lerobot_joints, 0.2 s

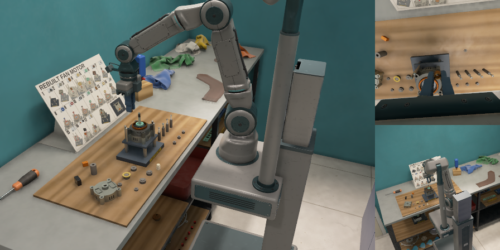R joints -10 11 -2 112 0 57 10, 481 64 185, 0 0 -100, -2 -100 0, 15. Torso joints 452. Base. Camera -165 1176 827, 30 -82 -49, -93 -36 2
{"j1.pos": -10.1, "j2.pos": 11.4, "j3.pos": -1.7, "j4.pos": 111.6, "j5.pos": 0.4, "j6.pos": 57.2, "j7.pos": 9.6, "grip.pos": 13, "t1.pos": 452.3, "forward.pos": 0.0, "left.pos": 0.0, "turn_left.pos": 0.0}

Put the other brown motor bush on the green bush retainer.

{"j1.pos": -12.5, "j2.pos": 5.2, "j3.pos": -0.3, "j4.pos": 113.6, "j5.pos": 0.2, "j6.pos": 61.8, "j7.pos": 13.6, "grip.pos": 9, "t1.pos": 452.3, "forward.pos": 0.0, "left.pos": 0.0, "turn_left.pos": 0.0}
